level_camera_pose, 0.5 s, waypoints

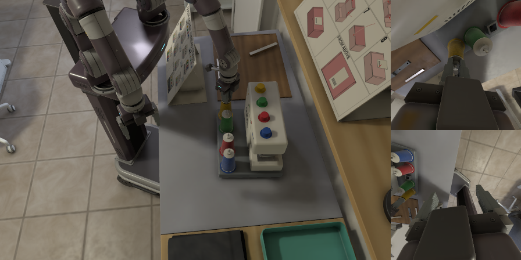R -214 849 577, 0 100 0, -89 0 -46, 94. L 83 1056 861, 0 100 0, -69 0 -73, 16. Base. Camera 1226, -4 83 55, 100 5 0
R447712394500600500411500454094 L521764465500600500431500427016 B500500500

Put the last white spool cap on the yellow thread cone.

R446712394 L521766465500600500431500427011
